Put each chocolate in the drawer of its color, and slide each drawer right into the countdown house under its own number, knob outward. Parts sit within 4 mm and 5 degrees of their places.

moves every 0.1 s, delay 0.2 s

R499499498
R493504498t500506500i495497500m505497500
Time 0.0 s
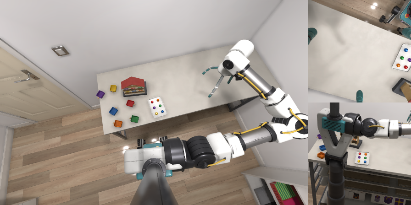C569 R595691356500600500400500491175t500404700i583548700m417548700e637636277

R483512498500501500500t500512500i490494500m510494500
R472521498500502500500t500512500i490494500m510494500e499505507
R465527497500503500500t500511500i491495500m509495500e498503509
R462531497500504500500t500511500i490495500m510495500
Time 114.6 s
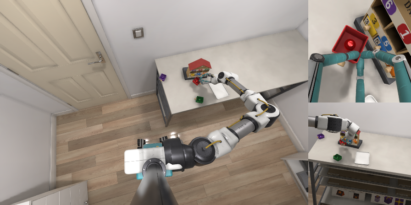C569 R602764406458579544573501568000t500493699i505504699m496504699e632659293

R504490497502511501500
R503491497502511502500
R503491498502511502500
R502492498502511502500
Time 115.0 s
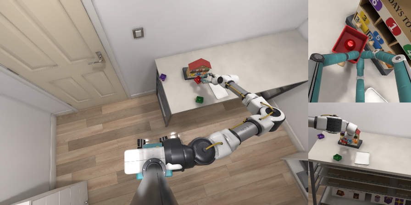C569 R605760406464578551582501557000t500493699i505504699m496504699e634657288

R503492499503511501500t499517493m516486491
R502492499503511501500
R501493500503510501500
R500494501503510501500
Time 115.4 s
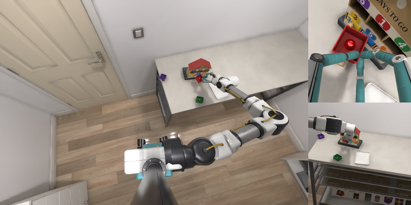C569 R607758406469576557589501546000t500493699i505504699m496504699e636657284

R500495502503511501500
R498496503503511502500
R498498505503511502500
R497499506504510502500
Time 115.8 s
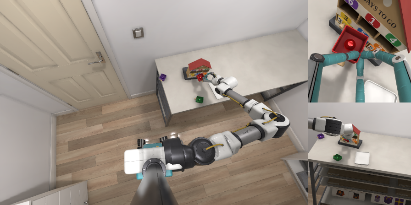C569 R609756408476574563594501534000t500493699i505504699m496504699e637658282

R497500505503507501500
hold
hold
hold
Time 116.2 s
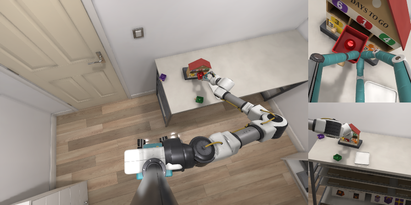C569 R609756410483572568597502523000t500493699i504504699m496504699e637660281

hold
hold
R498499498
R498500498
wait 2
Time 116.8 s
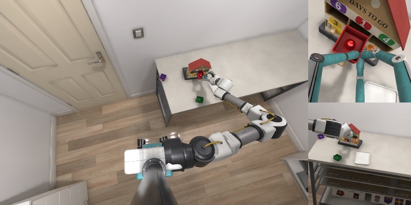C569 R609756411483571568597502522000t500493699i505504699m496504699e636661281

hold
R498499499
R498499501
R498499503501499500500
R498498505
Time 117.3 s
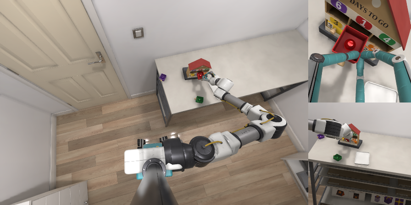C569 R609756411483571568597502522000t500493699i505504699m496504699e636661281

R499499505t499518493i481488491
R500500504
R501502503
R500501502499500500500e497497510
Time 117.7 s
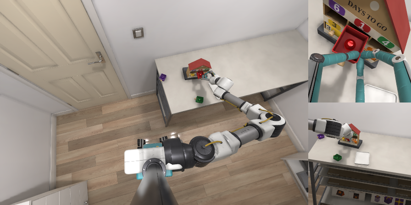C569 R609756413482571569597502523000t500493699i504504699m496504699e636661283

R499500502498501500500
R497496504496503499500
R495495504493505498500
R494493504491507498500
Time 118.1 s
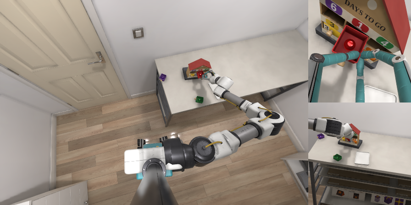C569 R609757414482571568597502523000t500493699i504504699m496504699e635661285

R493493504490507498500
R493493504491507498500
R494494504493505499500
R495495504495503499500
